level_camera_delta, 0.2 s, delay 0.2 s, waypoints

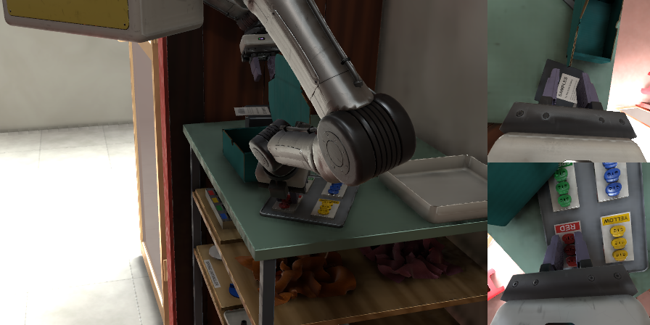R 96 530 1166, 19 80 57, 95 0 -32, 22. L 59 384 1577, 18 76 -63, -97 1 -26, 31. Base. Camera 563, 0 37 93, 100 -1 0

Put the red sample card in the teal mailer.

R507438532497487499490 L501500500500499499500 B500500500
